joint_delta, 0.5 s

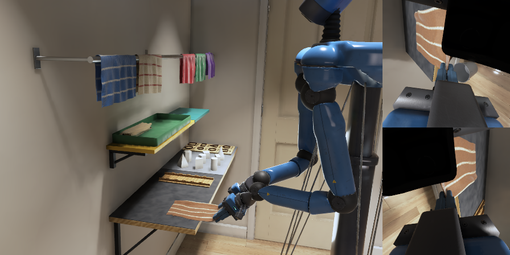R joints -50 -13 101 -39 -56 -29, 423 8 777, 75 8 -66, 66 -1 75, 6. L joints -24 -24 110 -20 -40 -59, 426 114 776, 74 -10 -66, -66 1 -75, 6. Torso joints 667. Base. Camera 213 1439 1468, 24 -95 -22, -97 -25 2

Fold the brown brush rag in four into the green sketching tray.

R481485566596399448494 L485475568561376467501
